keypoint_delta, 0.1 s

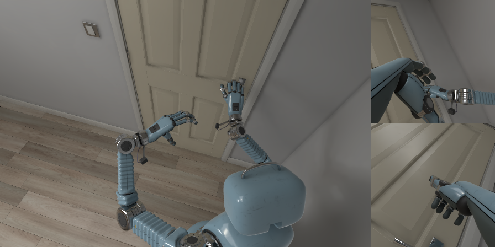R 270 857 794, 0 57 82, -1 -82 57, 0, tips 66 133 67, 24 123 113, 5 130 120, -14 121 115, -34 106 97. L 25 776 481, 63 77 12, -64 60 -48, 108, tips 16 -23 126, 25 -155 127, 6 -155 127, -11 -156 122, -28 -156 103. Camera 1952, 4 83 56, 100 -4 0

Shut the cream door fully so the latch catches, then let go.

done
